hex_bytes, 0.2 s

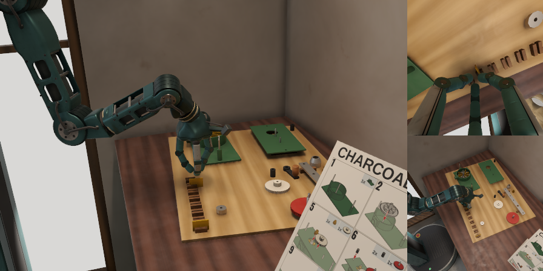R -47 499 1032, 0 100 1, -79 0 -62, 13, tips 0 -14 152, 13 7 153, -13 8 153. Base. Camera 562, -2 37 93, 100 5 0

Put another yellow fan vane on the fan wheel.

8228248317FA80F821E9E800800800800800800800800800800800800
